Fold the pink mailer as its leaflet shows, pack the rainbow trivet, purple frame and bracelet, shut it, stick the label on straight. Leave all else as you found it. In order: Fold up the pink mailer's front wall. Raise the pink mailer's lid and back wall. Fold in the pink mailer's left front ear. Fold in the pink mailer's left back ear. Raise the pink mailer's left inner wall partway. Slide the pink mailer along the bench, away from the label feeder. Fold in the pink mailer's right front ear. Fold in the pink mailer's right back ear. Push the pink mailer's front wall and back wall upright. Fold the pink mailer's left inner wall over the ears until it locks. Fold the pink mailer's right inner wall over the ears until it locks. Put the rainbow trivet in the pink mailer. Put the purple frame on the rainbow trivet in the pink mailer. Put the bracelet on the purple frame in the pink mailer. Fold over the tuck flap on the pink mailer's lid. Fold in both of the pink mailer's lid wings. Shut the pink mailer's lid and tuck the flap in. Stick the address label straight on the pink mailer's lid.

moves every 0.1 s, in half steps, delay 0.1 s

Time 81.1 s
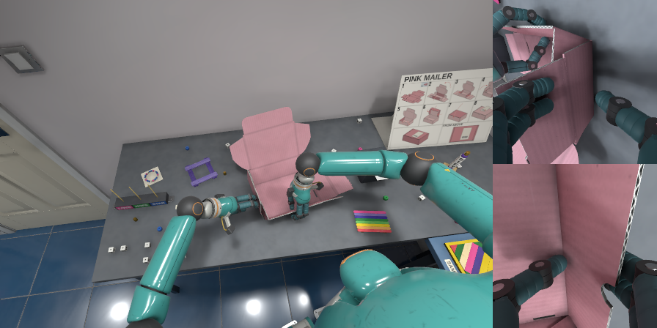C556 R532707337491597479535483408018t500484644i512518646m488518646e612646342 L494689337564569535429570491042t500530645i512471647m488470647e441647244

Rt500472506 L533504515
Rt500471506 L517502511m500498500
L507502505m500499500
hold
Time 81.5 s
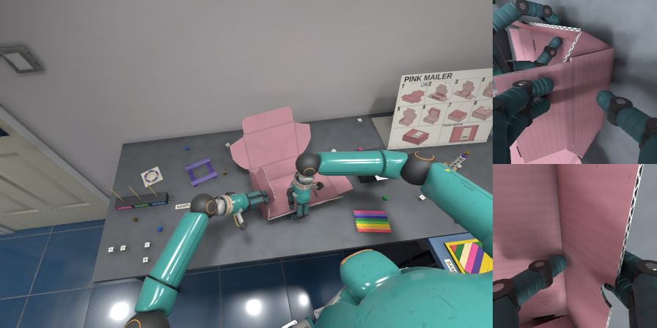C556 R532707337491597479535483408018t500483644i512518646m488518646e612646342 L501690339564569535431571485044t500530645i512472646m488467647e442647247

Lm500500501
Rt500471505 L499502504i500498500m500501500
L487494501496500505500i500497501
L471482497491498513500m500501500
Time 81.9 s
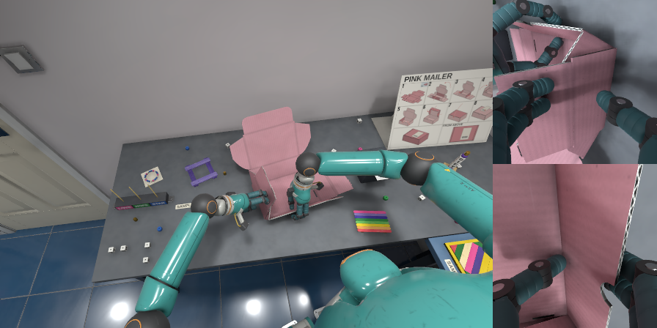C556 R532706337491597479535483408019t500483644i512518646m488518646e612646342 L501690339564569535431571485043t500530645i512471646m488468647e441646247

L461472496489496517500m500501500
Rt500470504i500501500m500501500 L459470495488498519500m500502500
R501516503507500503500t500460502i500509501m500510501 L467462498484498524500
R502506501521500508500t500449498i500518500m500518500 L476452501479498533500i500499500
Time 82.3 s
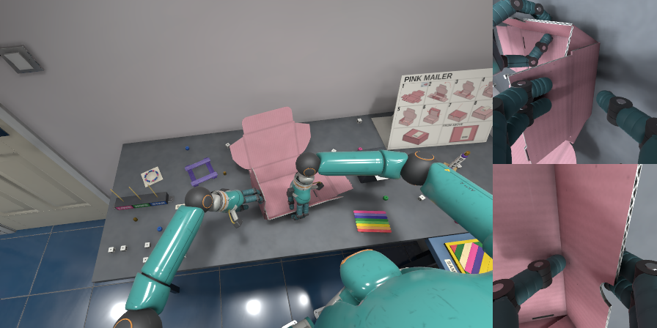C556 R532706337491597479535483408019t500482644i512518646m488518646e612646342 L494685338555578531424562479044t500530645i512470647m488469647e439640248

R505498498528500511500t500443492i500525500m500525500 L488448504477496538500
R506490496529500513500t500452489i500525500m500525500e529488507 L497444507477496543500
R504472489527500513500t500497499 L505452508481498538500i500501500
R506464483520500510500t500519505 L512468509485498528500
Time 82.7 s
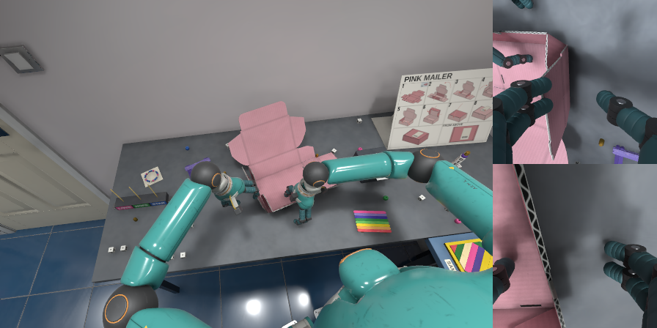C556 R532704336482598500535507407106t500421639i512544647m488544647e619643344 L490672338527595517410531469044t500530645i512469647m488470647e442624263

R508458475513500505500t500527507 L519488512486498518500
R509450471 L525496514489500513500
R518448477500500500500t500508501 L528500515489500513500
R529454486496500500500 L532502517491500512500
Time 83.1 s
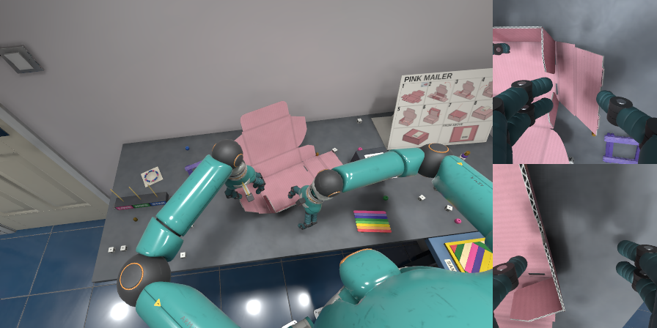C556 R535694331479597509535516408087t500446645i512550647m488550647e621639345 L494669340513599508407515465043t500530646i512470647m488470647e449621273

R549470506494502500500 L543510521491500512500t500504500i500497500m500497500
R569490531490502498500 L558518529494502510500
R583500547488502498500 L574528537495504509500
R588504551490502498500 L583536541497504507500
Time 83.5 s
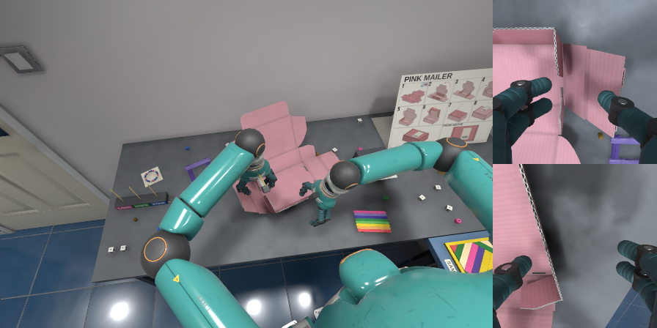C556 R547689335479598504534511407085t500448645i512550647m488550647e636635346 L505671346505600503406506466048t500533645i512468647m488468647e460622285

R586504550490502498500 L587542540498504506500e576510557
R586504550490502498500 L585542541498504506500
R586504550490504498500 L563530531499504504500
R586504550490504498500 L529514513
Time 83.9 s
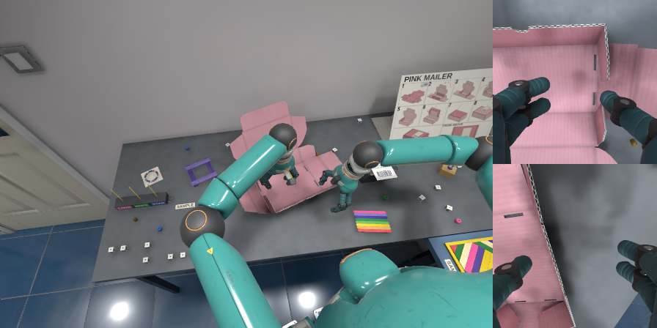C556 R565689346480598497532504405085t500448645i512550647m488550647e654632341 L523680354500600500405500468049t500534645i512468647m488468647e477624297

R563502537
R526502516
R504502501498500499500
L500502500
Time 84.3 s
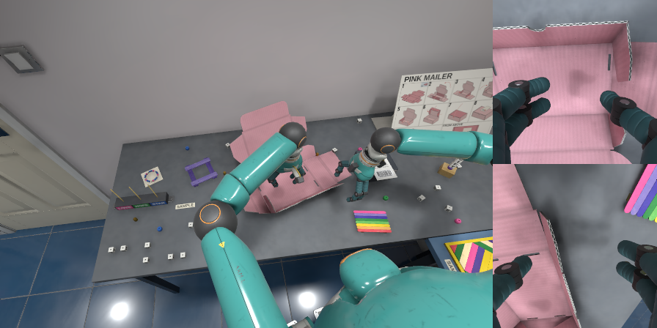C556 R576689352480598494531500405085t500448645i512550647m488550647e661630339 L524680355500600500405500469049t500534645i512468647m488468647e477624297

R500502500
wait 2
L501500498
hold
L500500500
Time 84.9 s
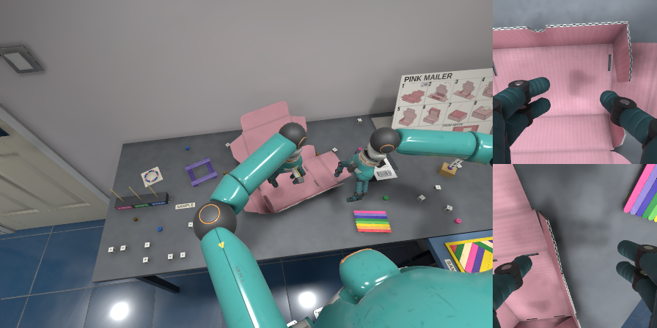C556 R576690352480598493531500405085t500448645i512550647m488550647e661630339 L525680355500600500405500469049t500534645i512468647m488468647e477624297

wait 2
L507526531500488500500
L516554558500478500500
L514572546500484500500
L507576522502494501500
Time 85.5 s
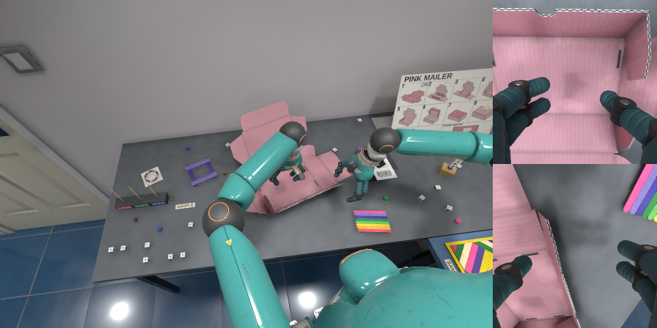C556 R576690352481598493531500405085t500448645i512550647m488550647e661630339 L526686361501600500408500461049t500534645i512468647m488468647e483627299

L500580506
L499576502
L500556500
L501530498
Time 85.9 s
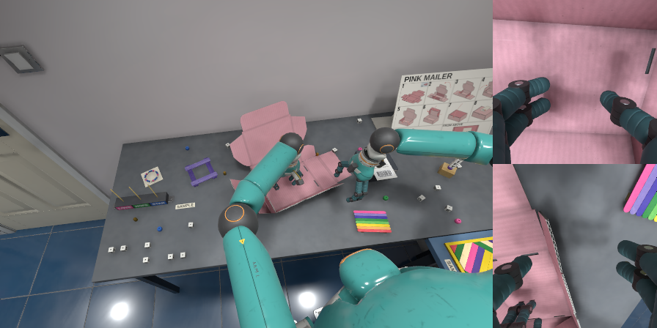C556 R576690352480598493531500405085t500448645i512550647m488550647e661630339 L527702364500600500409500459049t500534645i512468647m488468647e489635300

L500518500
L499516497
L493510484
L483510468i500499500m500499500
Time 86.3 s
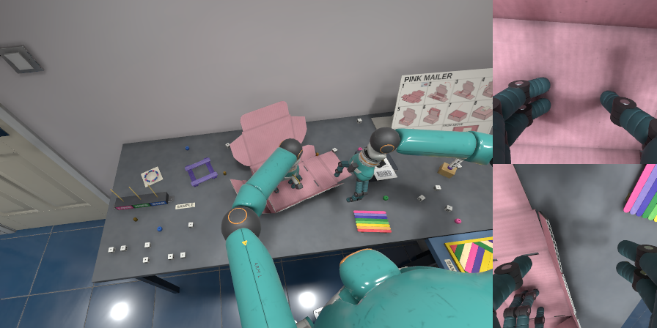C556 R576689352480598493531500405085t500448645i512550647m488550647e661630339 L527707364501600501409501459049t500534645i512468647m488468647e488638299

L471510459e450502481
R494500500 L459510456e445500477
R472500494500498500500 L446510458e442502471
R449500487500496500500 L437510458i500502500e439502468
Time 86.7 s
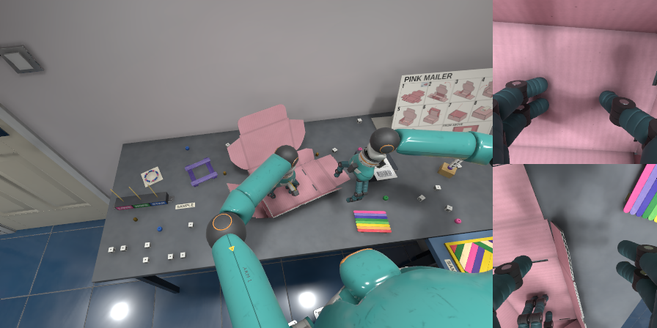C556 R575690352480598493531499405085t500448645i512550647m488550647e659631340 L521707356501600502409502459050t500533645i512465647m488466647e477638293

R436500482500494500500 L432510461t500502501
R434500481500494500500 L432510461t500503501i500503500m500502500
R436498484500494500500 L432510461
R436498484500494500500 L432510461t500505501i500504500
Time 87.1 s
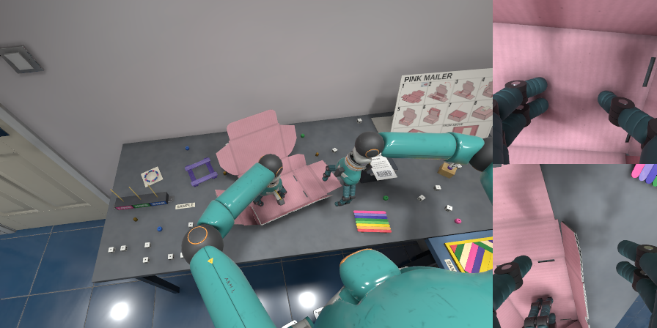C556 R562690348481598492535499406085t500448645i512550647m488550647e646634344 L508707349501600502409502459049t500532645i512465647m488466647e464637285

R434500481502494501500 L433510461
R434500481502494501500 L435510462t500505501m500503500
R436500484500494500500 L444510468t500505501
R442500484 L454510476t500505501i500503500
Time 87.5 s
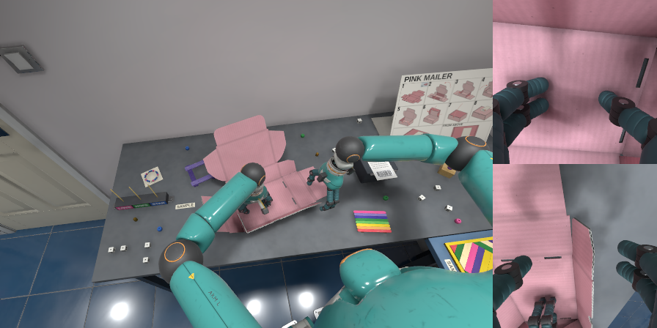C556 R548690343481598492539500408085t500448645i512550647m488550647e632636346 L495707342501600502409501459049t500533645i512467647m488466647e455636277

R463500490500498500500 L472510485t500505501
R486500497 Lt500506501
hold
L497510497
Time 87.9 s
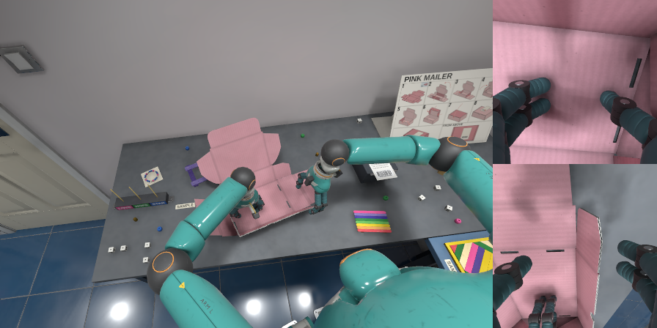C556 R541690341482598491541499409085t500448645i512550647m488550647e628636346 L491707339500600501409501459050t500535646i512469647m488468647e453636275

Lt500502500
Li500499500
Lt500501500m500499500
R499498502 Lt500500501i500498500
hold
Lt500499500i500498500m500499500
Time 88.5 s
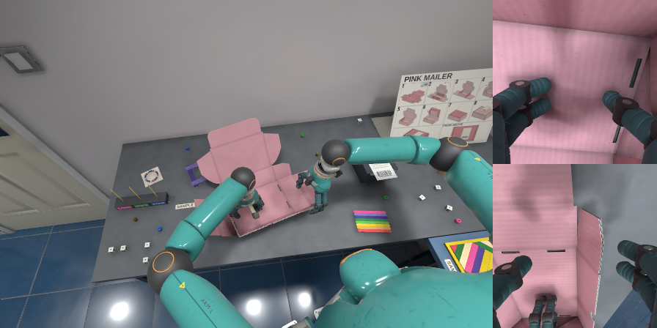C556 R541690342481598491541499409085t500448645i512550647m488550647e628636346 L490707339500600501409501459051t500536646i512469646m488468646e453636275

hold
Li500498500
L503502499498502499500t500499500
L506492502498506499500i500498501
R513506505500502500500 L518486509500506500500t500499500
R537516510500506500500 L537488516500504500500t500499500
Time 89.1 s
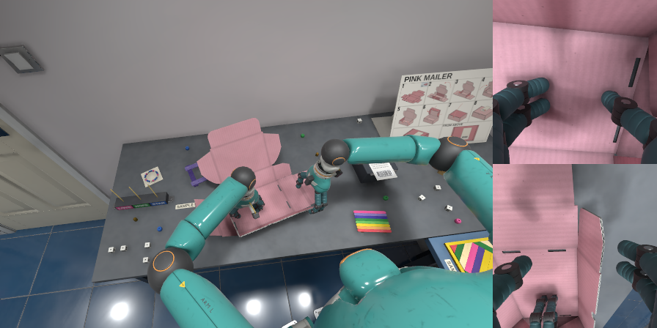C556 R541690342482598491541499409085t500448645i512550647m488550647e629636346 L491706340500600500408500461051t500535646i512466647m488467646e454635276

R541530511500506500500 L537502514i500501500
R518542509 L519514505
R496548509 L504520501
R487550512 L498522499
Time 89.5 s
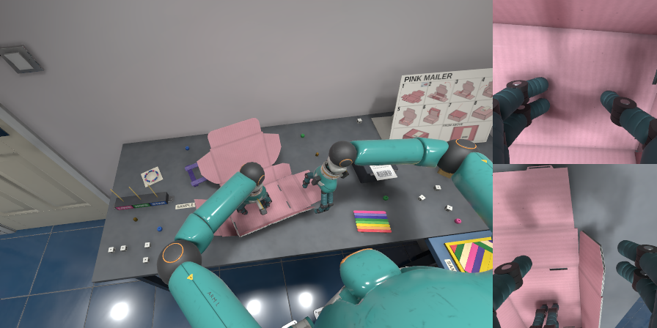C556 R547697344481598492538500407085t500448645i512550647m488550647e633640345 L497707342500600500407500462050t500534646i512466647m488467646e457637279

R488538519 L498520499
R488518525
R487500534 Lm500499501
R481488538 L496520499
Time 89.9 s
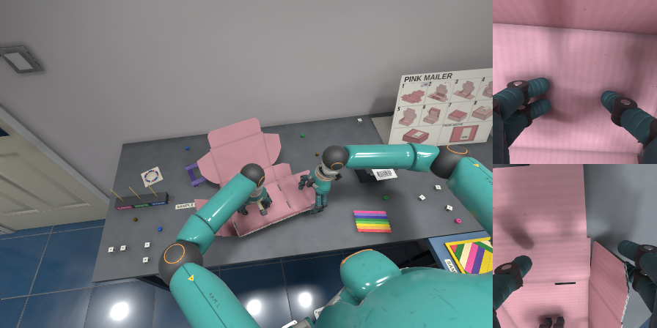C556 R544703348481598492538499407085t500448645i512550647m488550647e630642344 L497707342500600501407500462050t500535645i512468646m488468646e458637279

R473482537
R465482536 Li500499501m500498501
R454488530499502504500 Lt500498500
R446494522497502507500
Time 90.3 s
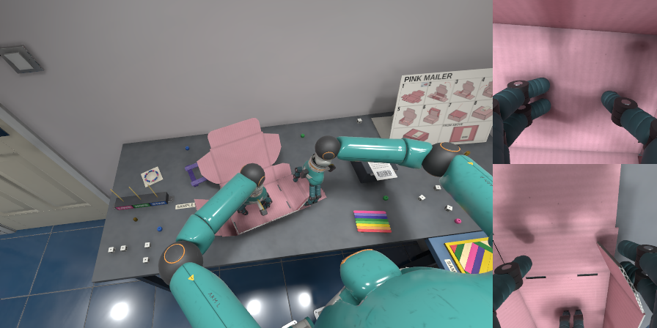C556 R540700355481598492538499407086t500448645i512550647m488552647e624640345 L497707342500600501407500462050t500535645i512468646m488468646e458637279

R444498511498500512500m500498500 Lm500497502
R442504499497500514500 Lt500498501i500498502
R443510487495500513500
R446518473496502511500m500498500
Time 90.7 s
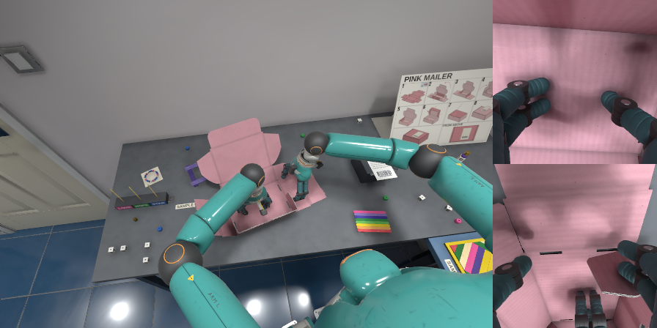C556 R526700356473596488538499407086t500448645i512550647m488551647e614642343 L497707342501600501407501462050t500535645i512468646m488468646e457637279

R459520463e483514494 Lt500498500m500496501
R475520458499500502500e493510497 Lt500498500m500496501
R489514468e499508497 Li500498501
R496510483m500501500
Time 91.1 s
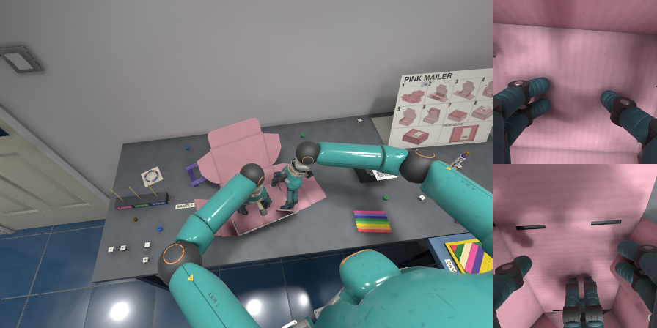C556 R519703348469594487538499407084t500448645i512550647m488549647e611645342 L497707342501600501407501462050t500534646i512467647m488468647e457637279

R498504495 Lt500498500m500496501
Rm500502500
Li500498501
Ri500501499 Lm500495501
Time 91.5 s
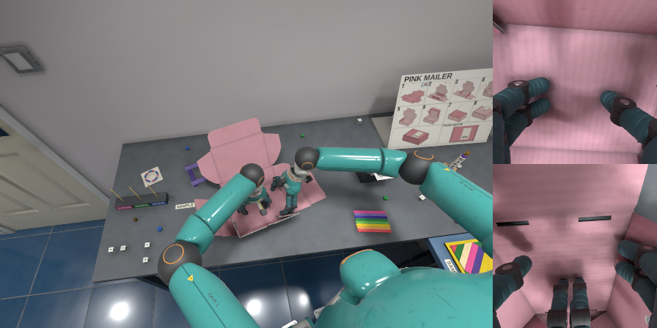C556 R519704346469594487538499407085t500448645i512549647m488549647e611645342 L497707342501600501407501462050t500534646i512467647m488468647e457637279

Ri500502499
hold
R515494517i500501500 Lt500498500
R544482543501500496500
R566480562502498494500 Lt500498500m500495501
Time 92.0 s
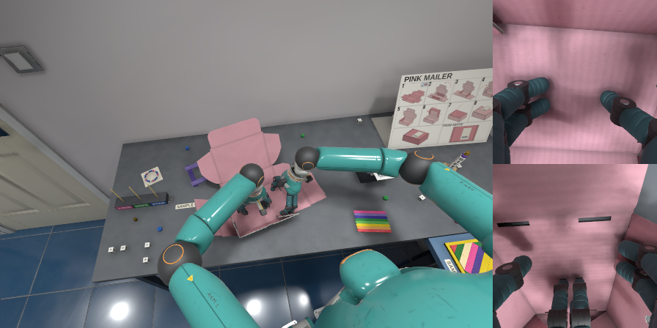C556 R521703349469594487538499407085t500448645i512551646m488550647e614644343 L497707342501600501407501462050t500534646i512467647m488467647e457637279

R571488566505496493500 Li500498500
R571500562505492491500
R570510557506486490500
R563518559508484490500
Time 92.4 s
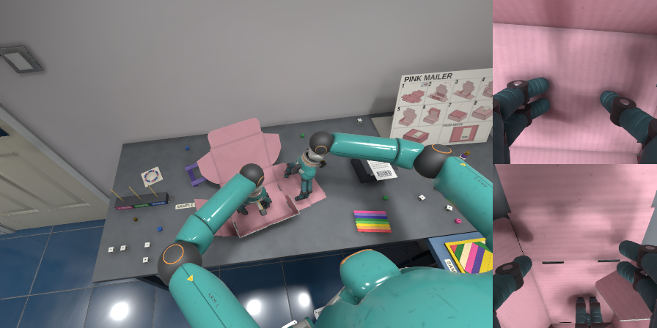C556 R535701361474596489541501409086t500448645i512551646m488550647e622641345 L497707342501600501407501462050t500534645i512467646m488467646e457637279

R551520563507482492500
R523518562507482494500
R488514560505482498500
R460508538504486500500 Li500499501
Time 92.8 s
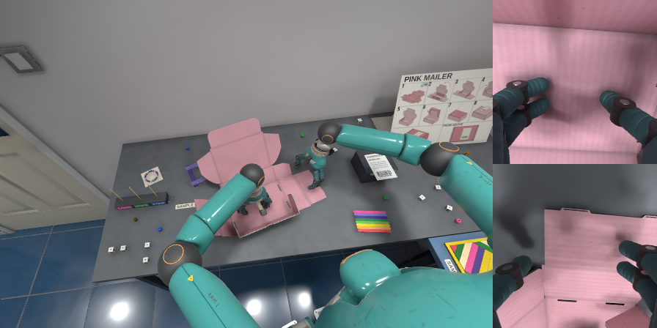C556 R545704373481598491552503415086t500448645i512551646m488550647e623640345 L497707342500600501407501462050t500534645i512467646m488467646e457637279

R445504503
R454500474502498501500 Lt500499500
R483496466
R503486465e526492506
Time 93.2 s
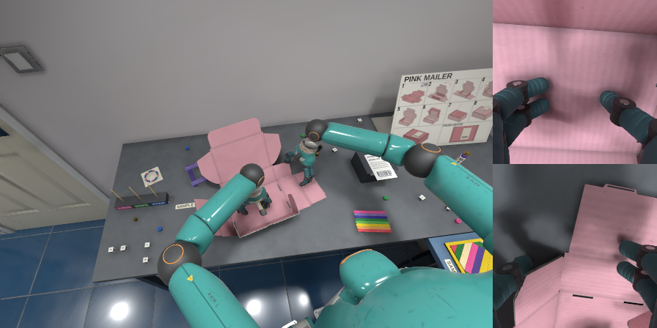C556 R536705375481598492558504419086t500448645i512551646m488550647e613640344 L497707342501600501407501462050t500534645i512466646m488467646e457637279

R506476464t500501500e528486506
R496470460e519486505
R489474457
R477480455497502503500
